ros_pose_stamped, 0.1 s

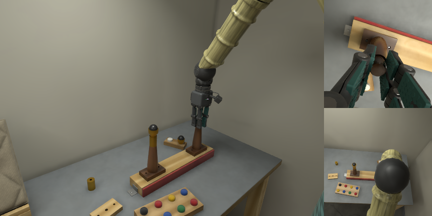R 681 -372 185, 1 0 -100, 4 100 0, 19. Camera 186 347 581, 66 -65 -36, -69 -72 3
pose: {position: {x: 0.6814, y: -0.3718, z: 0.1848}, orientation: {x: 0.020, y: 1.000, z: -0.001, w: 0.005}}
gripper: {position: 0.0188}

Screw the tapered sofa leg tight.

pose: {position: {x: 0.6818, y: -0.3700, z: 0.1845}, orientation: {x: 0.214, y: 0.977, z: -0.002, w: 0.004}}
gripper: {position: 0.0169}
